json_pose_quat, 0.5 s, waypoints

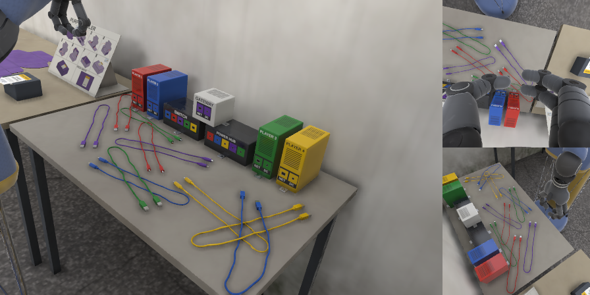R 629 290 358, 0 0 -100, 0 100 0, 18, tips 0 -21 157, 15 19 159, -15 19 159. Base. Camera -117 -750 673, 75 43 -50, 55 -83 11
{"arm": {"position": [0.629, 0.290, 0.358], "rotation": [0.001, 0.000, -1.000, 0.001], "gripper": 0.018, "thumb": [0.000, -0.021, 0.157], "index": [0.015, 0.019, 0.159], "middle": [-0.015, 0.019, 0.159]}, "base": [0.000, 0.000, 0.000]}

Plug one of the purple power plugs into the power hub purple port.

{"arm": {"rotation": [0.001, 0.000, -1.000, 0.000], "gripper": 0.023, "thumb": [0.000, -0.023, 0.159], "index": [0.015, 0.022, 0.160], "middle": [-0.015, 0.022, 0.160]}}
